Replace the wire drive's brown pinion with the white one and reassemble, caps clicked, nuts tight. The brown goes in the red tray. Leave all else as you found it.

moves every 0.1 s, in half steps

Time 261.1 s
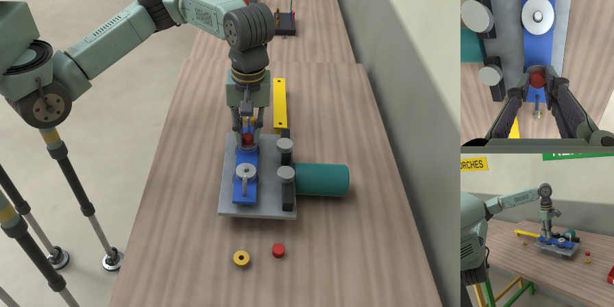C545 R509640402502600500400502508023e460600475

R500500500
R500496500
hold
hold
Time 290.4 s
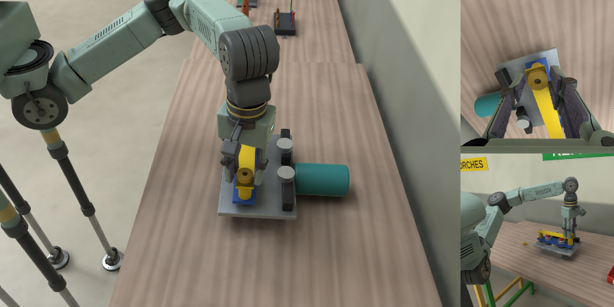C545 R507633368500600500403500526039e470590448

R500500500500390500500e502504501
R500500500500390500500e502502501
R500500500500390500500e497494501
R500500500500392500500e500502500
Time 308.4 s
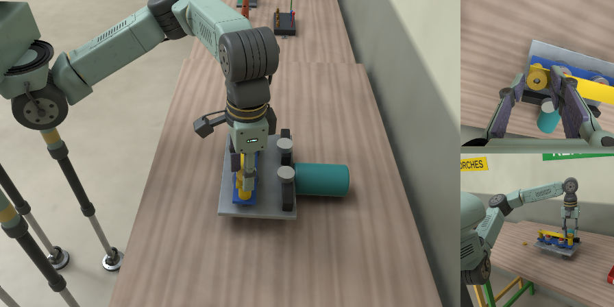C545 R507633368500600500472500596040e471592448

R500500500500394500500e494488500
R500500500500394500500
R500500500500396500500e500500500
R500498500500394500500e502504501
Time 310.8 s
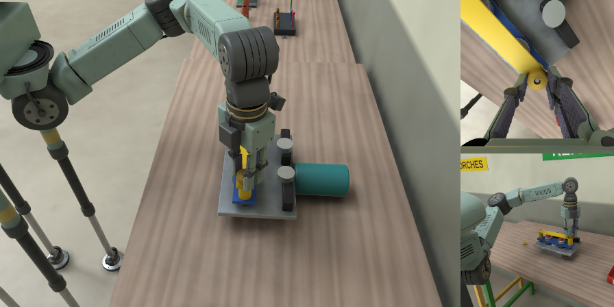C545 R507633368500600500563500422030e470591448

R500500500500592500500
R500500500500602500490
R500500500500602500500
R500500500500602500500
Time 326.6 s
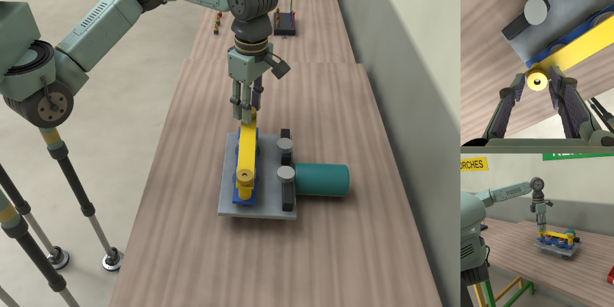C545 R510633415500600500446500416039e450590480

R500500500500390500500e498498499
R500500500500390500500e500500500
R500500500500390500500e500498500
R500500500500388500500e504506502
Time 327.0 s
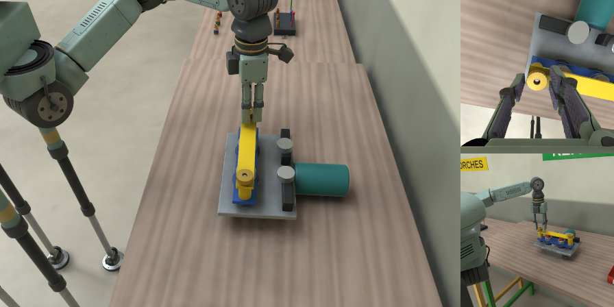C545 R510633415500600500526500403039e450589479

R500500500500388500500e498498499
R500500500500390500500e500502500
R499500502500390500500e498496499
R500500500500390500500e502502501
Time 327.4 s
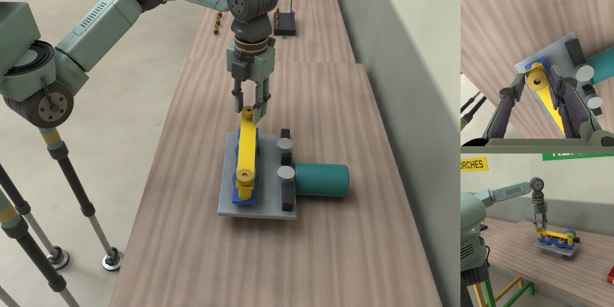C545 R510633415500600500589500455039e450589480

R500500500500388500500e499494497
R500502500500392500500e492482494
R500500500500404500500e498496499
R500498500500426500490
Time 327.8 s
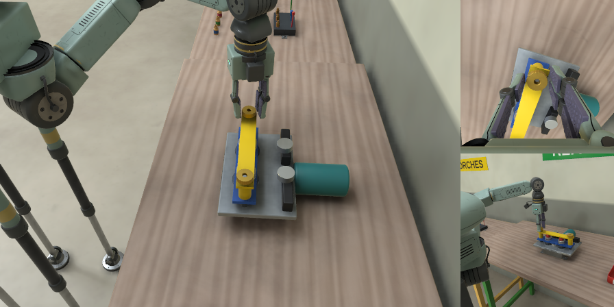C545 R510633415500600500596500528039e449588479

R500500500500462500500
R500500500500494500500
R500500500500520500500
R500500500500538500497
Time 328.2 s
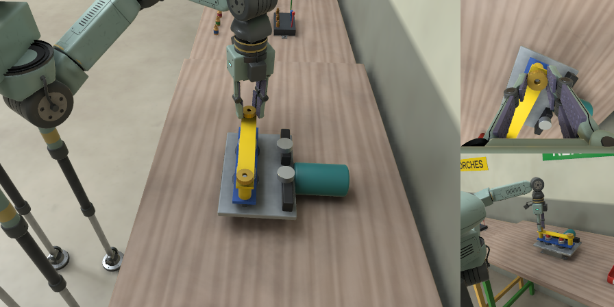C545 R510633415500600500596500528030e449588479

R500500500500568500500e516530504
R500500500500596500500
R500500500500608500496
R500500500500610500508
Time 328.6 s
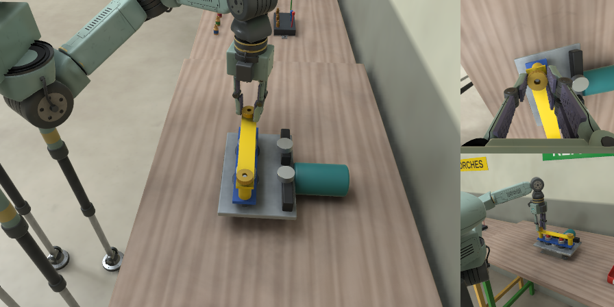C545 R510633415500600500591500459030e452594480

R500500500500612500500
R500500500500612500500e506512500
R500500500499610502500
R500500500499610502500e498496499
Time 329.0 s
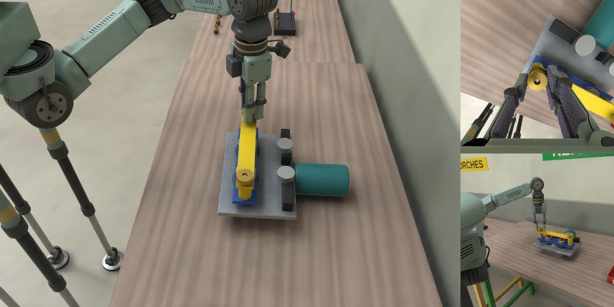C545 R510633415500600500530500405030e454599480

R500500500500610500500
R500500500500612500500e497496501
R500500500500612500500e500498500
R500500500500610500500e497496501
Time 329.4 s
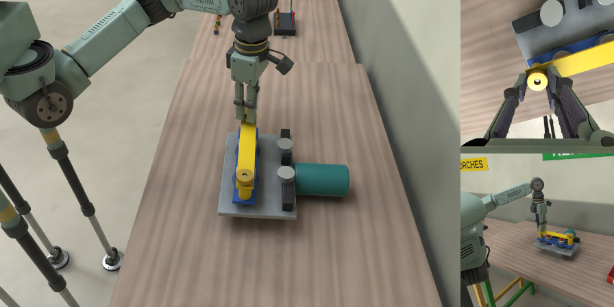C545 R510633415500600500449500414030e454598480

R500500500500612500500e497498501
R500500500500610500500e502504501
R500500500500610500500e500500500
R500500500500612500500
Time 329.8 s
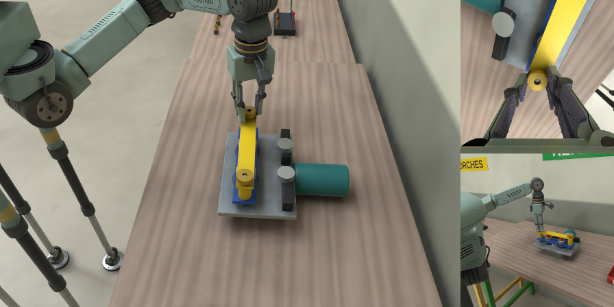C545 R510633415500600500402500479030e454598480

R500500500500610500500e497498501
R500500500500614500500e500500500
R500500500500614500500e496490500
R500500500500610500500
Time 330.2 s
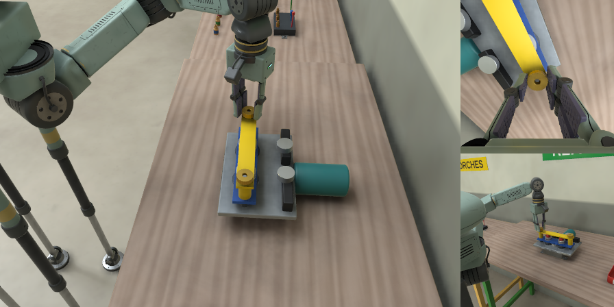C545 R510633415500600500419500559030e454598480

R500500500500610500500e500500500
R500500500500612500500e498496499
R500500500500610500500e500502500
R502500501500606500500e497498501
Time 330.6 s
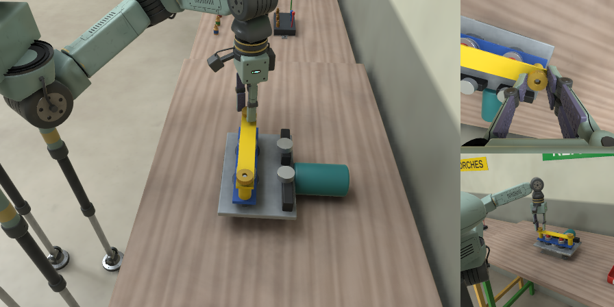C545 R510633415500600500489500599030e454599481

R502500501500594500500
R502500501501574498500
R500500500501544498500
hold
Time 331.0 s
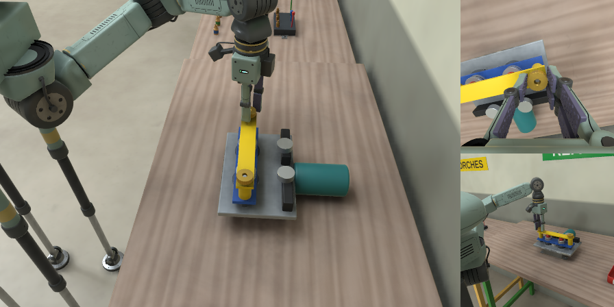C545 R510633415500600500534500594030e455600480

hold
R502500501500484500510
R502500501500462500509
R500500500500430500500
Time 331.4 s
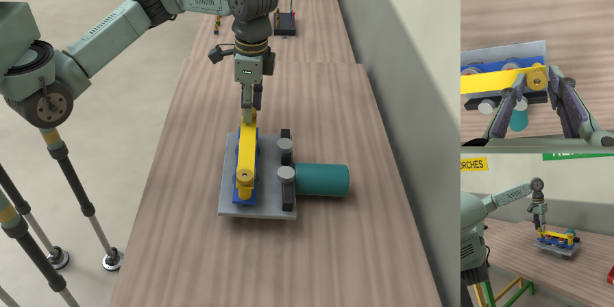C545 R510633415500600500514500599039e455600480

R498500499500404500500e483464499
R500500500500394500500
R500498500500392500500
R500500500500388500500
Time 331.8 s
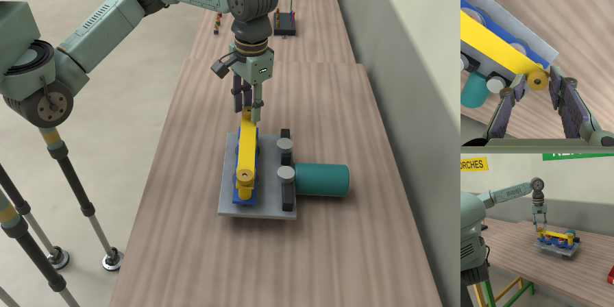C545 R510633415500600500439500579039e451592480

R500500500500388500500e490484498
R500498500500390500500e498498499
R500500500500388500500e502506501
R500500500500388500500e500498500
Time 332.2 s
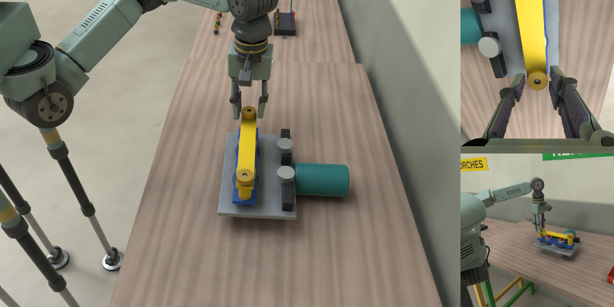C545 R510633415500600500400500508039e450590480

R500500500500388500500e500500500
R500500500500388500500e498496499
R500500500500390500500e500502500
R499500502500390500500e497498501
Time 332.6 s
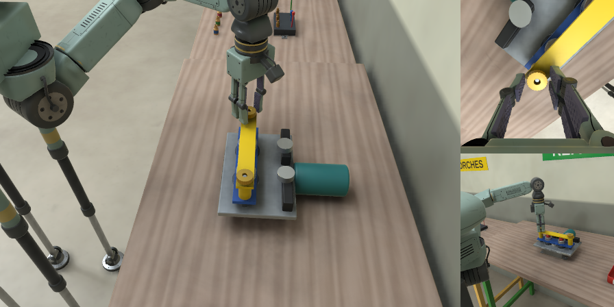C545 R510633415500600500427500431039e450589479

R500500500500388500500e500500500
R500500500500388500500e504506502
R500500500500390500500e502504501
R500500500500390500500e500500500
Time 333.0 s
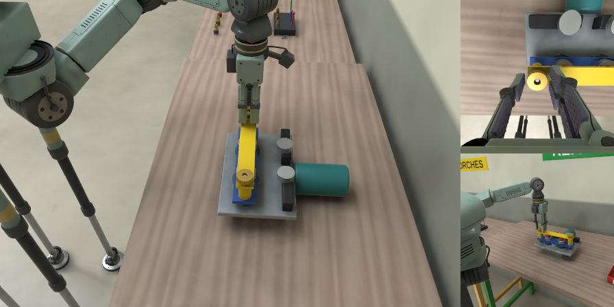C545 R510633415500600500503500400039e450590480

R500500500500390500500e498496499
R500500500500390500500e500500500
R500500500500390500500e500498500
R500500500500390500500e501498498
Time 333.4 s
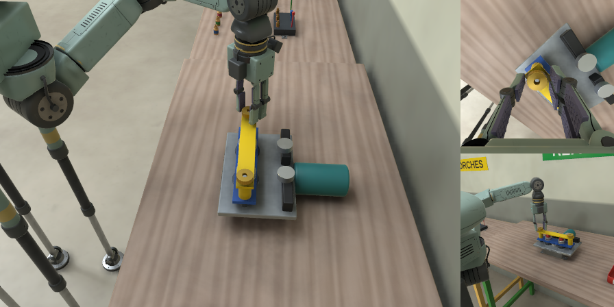C545 R510633415500600500576500435039e450590480

R500500500500392500500e501498498
R500500500500406500500e501500498
R500500500500424500490e504508500
R500500500500458500500
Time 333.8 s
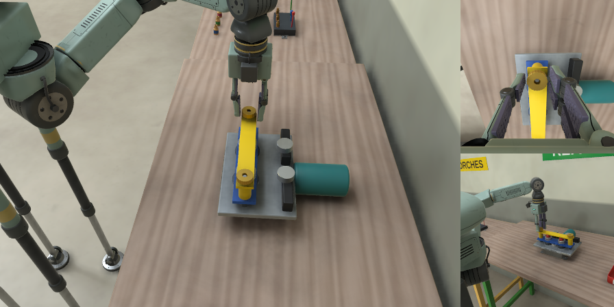C545 R510633415500600500600500494036e450590480

R500500500500494500500
R500500500500520500500
R500500500500538500497
R500500500500568500500
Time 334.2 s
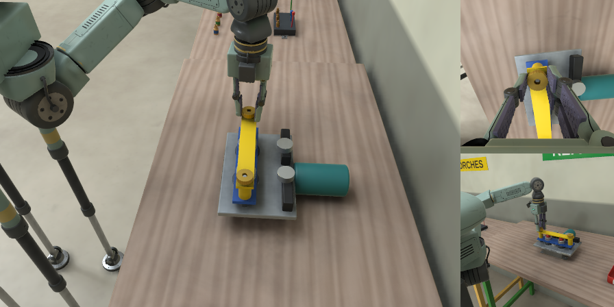C545 R510633415500600500597500474030e451592480

R500500500500596500500e520538504
R500500500500608500496
R500500500500612500508e511518500
R500500500500612500500e503504499
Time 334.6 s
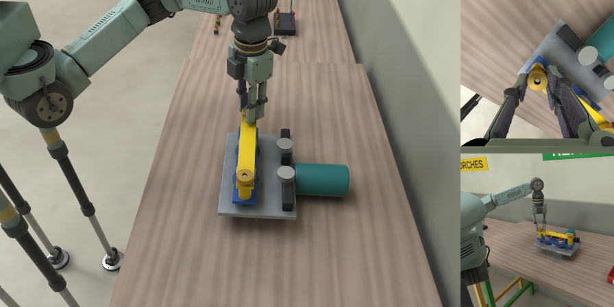C545 R510633415500600500548500412030e454598481

R500500500500612500500e503506499
R500500500500610500500e501498498
R500500500500612500500
R500500500500612500500e500498500
